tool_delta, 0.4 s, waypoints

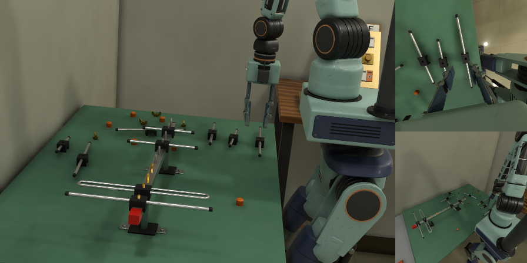R 223 570 1786, -1 100 1, 100 1 -6, 42. Base. Camera 658, 3 33 94, 100 -8 0

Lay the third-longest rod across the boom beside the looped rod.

R516519505499501501500 B500500500
